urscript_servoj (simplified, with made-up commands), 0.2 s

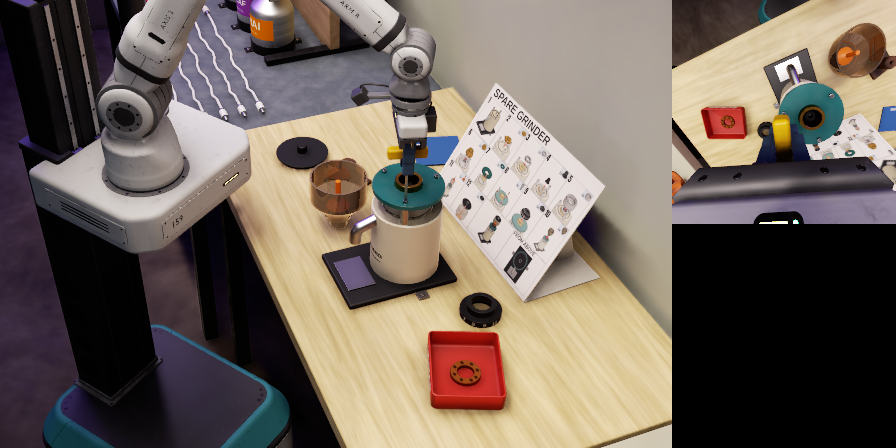R joints -25 23 108 0 49 167, 510 209 300, 1 0 -100, -62 79 0, 16. Torso joints 574. Base. Camera 1201 -1017 1343, -43 63 -64, 82 57 0
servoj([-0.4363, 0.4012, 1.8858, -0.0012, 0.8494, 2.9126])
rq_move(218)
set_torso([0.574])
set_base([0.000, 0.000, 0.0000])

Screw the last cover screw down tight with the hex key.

servoj([-0.4357, 0.4042, 1.8849, -0.0008, 0.8485, 2.9179])
rq_move(254)
set_base([0.000, 0.000, 0.0005])
